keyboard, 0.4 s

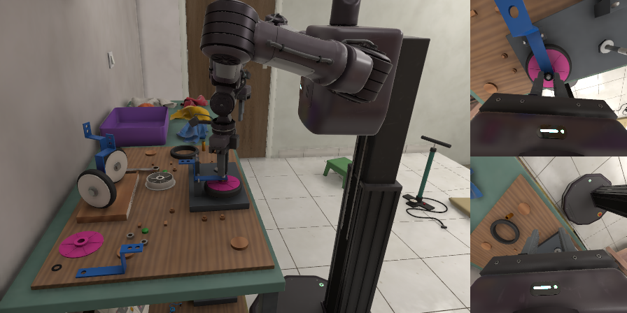R 5 347 1174, 0 100 0, 90 0 -45, 41. L -27 421 862, 0 100 0, 29 0 96, 19. Base. Camera 531, 1 40 92, 100 -2 0

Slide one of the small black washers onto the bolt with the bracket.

L> f7 x5
